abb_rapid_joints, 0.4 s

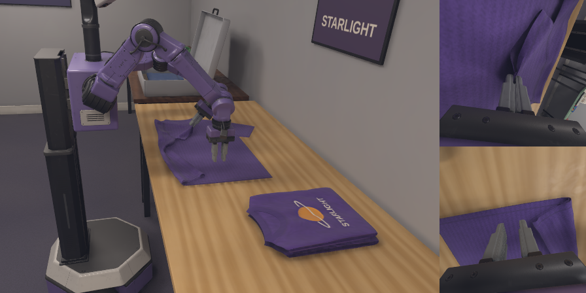R joints 150 14 -15 102 8 -52 -92, 481 -400 903, 0 0 -100, -100 0 0, 25. L joints 98 8 51 55 102 122 -99, 491 98 841, -64 0 -77, -77 1 64, 3. Torso joints 687. Base. Camera 117 -1516 1494, 28 86 -42, 96 -28 6
T_ROB_R: MoveAbsJ [149.6,14.4,-15.3,102.4,7.8,-52.2,-92.3], vmax, fine, tool0;
T_ROB_R: g_MoveTo 24.8;
T_ROB_L: MoveAbsJ [98.5,8.0,50.7,54.9,101.8,121.6,-98.6], vmax, fine, tool0;
T_ROB_L: g_MoveTo 2.8;
Set_torso [687.5];
Set_base [0.0,0.0,0.0];

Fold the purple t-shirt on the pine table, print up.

T_ROB_L: MoveAbsJ [95.7,4.8,49.1,47.7,101.0,125.0,-103.7], vmax, fine, tool0;
T_ROB_L: g_MoveTo 3.3;
Set_base [-0.1,0.0,0.0];
